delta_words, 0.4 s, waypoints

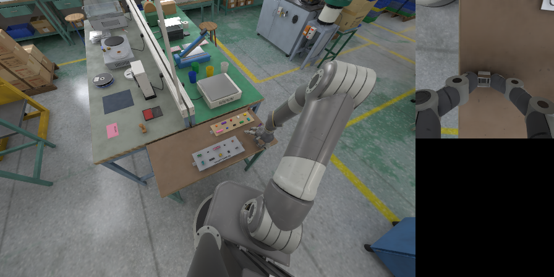R 359 858 453, 0 100 0, -47 0 88, 13, tips 0 -20 176, 30 122 159, 0 16 178, -30 123 159. Base. Head 20 60. Camera 884, 0 87 50, 100 0 0

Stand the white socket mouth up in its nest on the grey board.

R left 1 up 8 close 13t500508497i500487510m500488495r500486510 B500500500
